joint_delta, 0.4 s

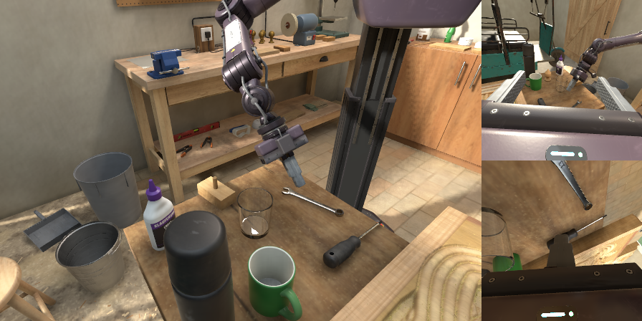R joints -9 60 -14 100 -47 -3 -118, 432 -273 100, 35 50 -79, -50 81 29, 0. L joints -6 53 -4 125 -43 25 -133, 414 77 382, 24 -96 -10, -97 -25 2, 110. Torso joints 851. Camera 945 -322 486, -82 -14 -55, -16 99 -2

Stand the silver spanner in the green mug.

R443558436506578544215538 L501500500500500500501500
